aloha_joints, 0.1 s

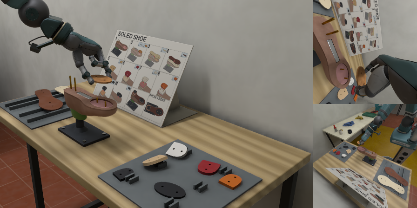R joints -57 18 123 -10 -50, 370 454 1001, 58 5 -81, -9 100 0, 29, tips 15 17 124, 16 78 125, 7 45 63. Torso joints 634. Base. Camera 1180 -76 1306, -68 63 -37, 68 74 0
[-1.000, 0.312, 2.139, -0.171, -0.869, 0.31, 0.015, 0.017, 0.124, 0.016, 0.078, 0.125, 0.007, 0.045, 0.063, 0.634, 0.000, 0.000, 0.000]

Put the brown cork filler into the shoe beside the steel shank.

[-1.003, 0.332, 2.145, -0.196, -0.868, 0.15, 0.016, 0.025, 0.123, 0.016, 0.070, 0.124, 0.007, 0.045, 0.063, 0.634, 0.000, 0.000, 0.000]
